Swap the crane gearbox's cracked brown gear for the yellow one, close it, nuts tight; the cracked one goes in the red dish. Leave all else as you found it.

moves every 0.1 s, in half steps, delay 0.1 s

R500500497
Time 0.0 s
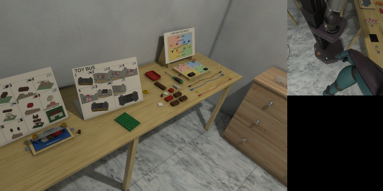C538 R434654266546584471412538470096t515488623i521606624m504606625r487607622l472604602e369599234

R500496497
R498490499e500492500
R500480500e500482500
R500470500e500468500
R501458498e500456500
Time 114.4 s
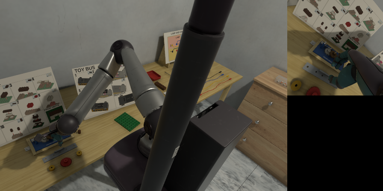C538 R425693400500600500434500575025t515527624i523567625m506567625r490541566l479539559e491591437

R417494592
R435522574
R458548548499502502500
R478564526
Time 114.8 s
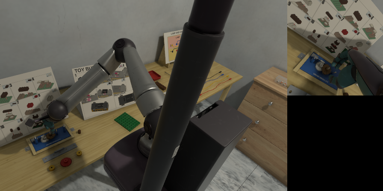C538 R413692414500600500434500575025t515527624i523567625m506567625r490540566l479539559e492589437

R491564511
R499556504e489546504
R503540500
R503522500502500501500
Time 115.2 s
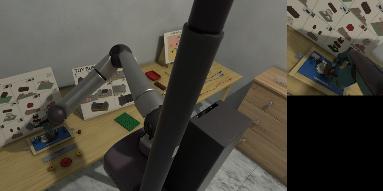C538 R411702416500600499435501576025t515527624i523567625m506567625r490540566l479539559e490596437

hold
hold
hold
hold
hold
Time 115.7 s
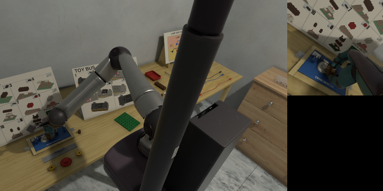C538 R411704416500600500435500576025t515527624i523567625m506567625r490540566l479539559e489599438

R500498500
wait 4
Rt500510500i500490500m500490500
hold
Rt500502500i500497500m500499500
Rt501506498i500499499m500499499r500500499l500500499
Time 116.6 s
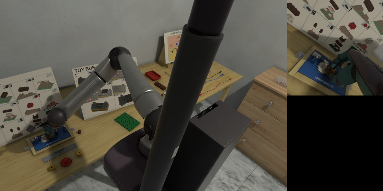C538 R411704416500600500435500576012t515533624i524561625m506560625r490540566l479539559e489599437

R503494500t501508497i499499499m500498498r500500497l500500498
R503488500t501509497i499497499m500495498l500500497
R503478500t501508498i499495499r500500497
R503470500t500509497m500495498r500500497l501501498
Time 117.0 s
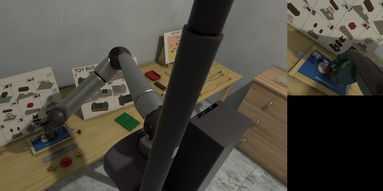C538 R411703416500600500435500576010t515536623i523561625m506560624r490540564l479539557e489598437

R503466500t500510497i499494498r500500497l501501498
R503464500t501511497m500494498r500500497l500501498
R502470501t501512496i499493498r500500497l500500498
R503480500t501513496m499493498l500500498
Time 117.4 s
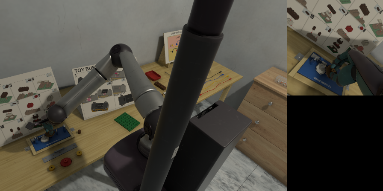C538 R411699416500600500435500576009t515536624i523560625m506560624r490540560l479540555e490595437

Rt501514495m499493497r500501498l500501498
Rt501515495i499493498l500501498
Rm500493497r499501499
hold
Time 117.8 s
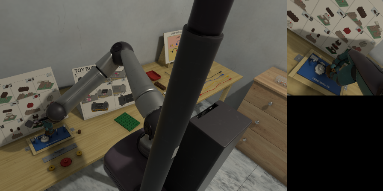C538 R411697416500600500435500576008t515536624i524560625m506559625r491541558l478541552e491593437

Ri499492497r499501499l500501499
R503492500t500509497i499494498m500495498
R503484500r500501499
R503468500i499495498r500501499e511484502
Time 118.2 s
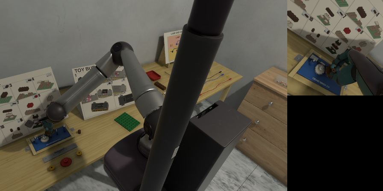C538 R411696416500600500435500576009t515536624i524560625m506559625r490542556l478542551e491592437

R503454500
R516442506502502501500
R539436516505506504500
R571444528509512505500
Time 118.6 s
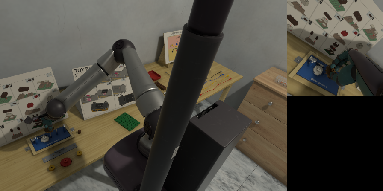C538 R411691416500600500435500576009t515536624i524560625m506559625r490543556l478542551e493589437

R602456539512520508500e573456516
R622468549515526510500e582464519
R635476552516528512500t500511497e589472520
R638480555516530512500t501512496i498494498m500494497e592472517
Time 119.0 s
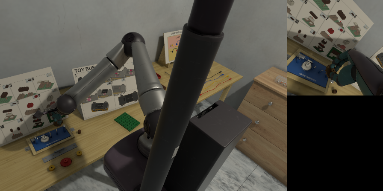C538 R424683422496600506442493581009t515536624i524560625m506559625r490543556l478542551e503581439

R641482555516530512500t501514495i498493498m500493497e590476513
R640482556516530512500t501515495e593478509
R640482556518530513500e591480505
R638482558518530513500e592482501
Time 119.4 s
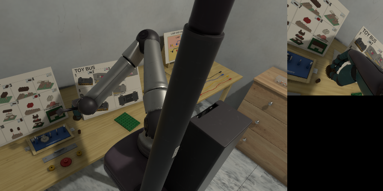C538 R445680430492598515456483588009t515536624i523560625m506559625r490543556l478542551e517577441

R637482559519530511500e594484500
R634484562518530510500e595486495
R633484566518530510500e599488491
R632486571516530512500e600488484
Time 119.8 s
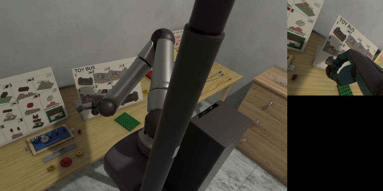C538 R466678440488596526472471592009t515536624i523560625m506559625r490543556l478542551e532575441

R630486574518530513500e601490482
R627486577518530513500e600490476
R626488578518530513500e596492472
R623488581518530510500e591492468
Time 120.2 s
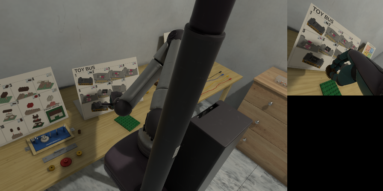C538 R485675452487592537489462592009t515536624i523560625m506559625r490543556l478542551e547573438

R622488586518530510500
R619488589519530511500
R617490592518532513500e573500468
R614492592518532513500e568506471
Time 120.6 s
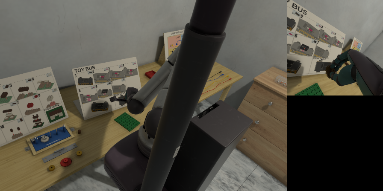C538 R506673467489587548508452588009t515536624i523560625m506559625r490543556l478542551e564571432

R612492593518532513500e563508473
R612492593519530511500e552510477
R613490596519530511500e550512477
R611490595519530511500e546516481
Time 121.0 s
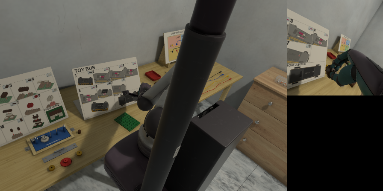C538 R524672482492581558525446580009t515536624i523560625m506559625r490543556l478542551e572573428

R611490595516530512500e541520483
R605492589516530512500e536524489
R599492584516530512500
R589492575519530511500
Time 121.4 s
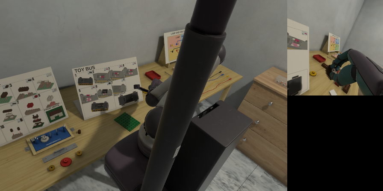C538 R539671495496576565539441571009t515536624i523560625m506559625r490543556l478542551e577575426

R577494564519530511500
R564494554519532511500
R552496543518532513500
R536496532515526510500e505536512
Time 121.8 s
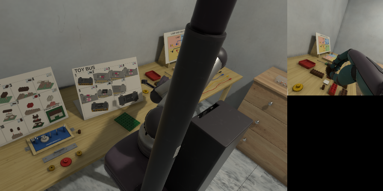C538 R552670506502569572553438558009t515536624i523560625m506559625r490543556l478542551e580580426

Re503526508
hold
R503498500503504500500
hold
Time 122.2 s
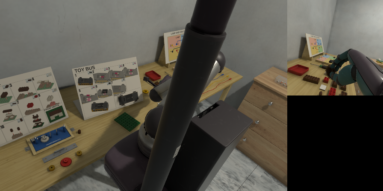C538 R557670511507565576561437548009t515536624i523560625m506559625r490543556l478542551e581584428

hold
hold
R500498497 B500496500
B500486500
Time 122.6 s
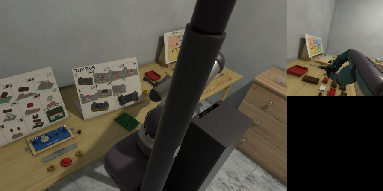C538 R557669511508564576562437547009t515536624i523560625m506559625r490543556l478542551e581584428

B500470500
B500455499
R507502504499500502500 B500445499
B500440499
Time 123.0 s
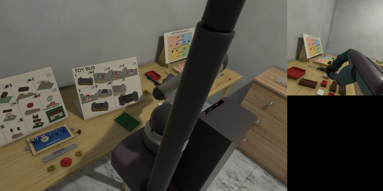C538 R565669517509564576562437547009t515536624i523560625m506559625r490543556l478542551e589584435

B499439499
B499443499
B500453499
B500466500
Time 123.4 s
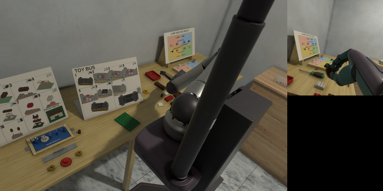C538 R585670534508565576562437547009t515536624i523560625m506559625r490543556l478542551e608584450

R494496495 B500482500
hold
hold
hold
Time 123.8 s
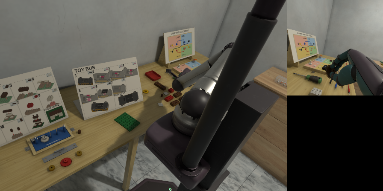C538 R592669540508565576562437547009t515536624i523560625m506559625r490543556l478542551e615584456

hold
hold
hold
hold
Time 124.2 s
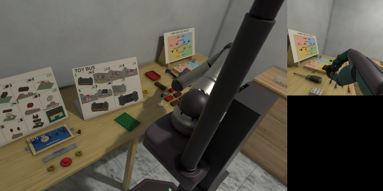C538 R591670539508565576562437547009t515536624i523560625m506559625r490543556l478542551e614584456

R497498500498498499500
R489502512490492496500
R476506527481484494500
R462516546473478492500
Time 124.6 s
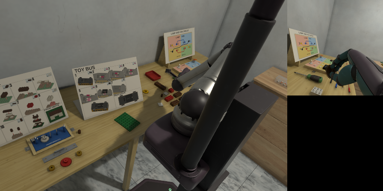C538 R591670540508567574561438549009t515536624i523560625m506559625r490543556l478542551e614584456

R447524563470474489500
R434532581468472488500e452496530
R425538591465472488500e442508539
R417540600465472488500t501514495m499492496e432514544
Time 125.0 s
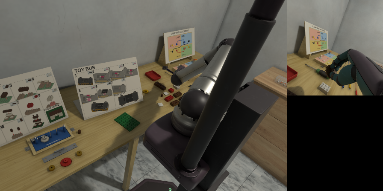C538 R583674550502577563550444566009t515536624i523560625m506559625r490543556l478542551e609581459

R415540603468472488500e424522548
R411536605475468486500e424534548
R411532605482462484500
R412528604489456482500
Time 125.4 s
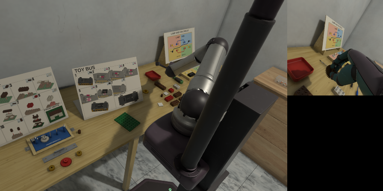C538 R570682566499587549535454582008t515536624i523560625m505558624r490543556l478542551e598584466

R415522603495454482500
R421518596497454482500
R426516587499454480500
R437518575499458483500
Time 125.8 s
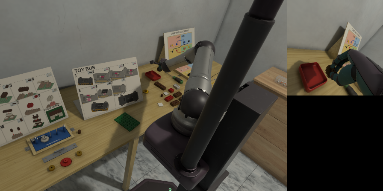C538 R556686584496589545507456589008t515536624i523560625m505558624r490543556l478542551e585595474

R449522561499466486500
R466530542499478492500
R480534523500488494500
R492528509
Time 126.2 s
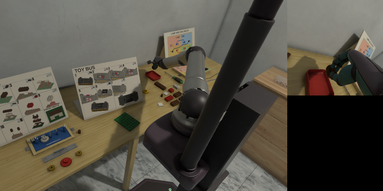C538 R549689592495590543491457590008t515536624i523560625m505558624r490543556l478542551e580603476

Rt500508497i500495498m501496498
hold
hold
hold
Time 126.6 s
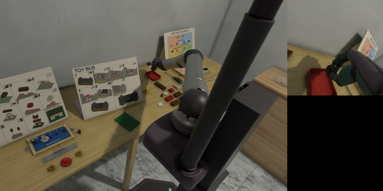C538 R549692593495590543489457590009t515535624i524559625m506559624r490543556l478542551e579607477

hold
hold
R498498496
R497496495
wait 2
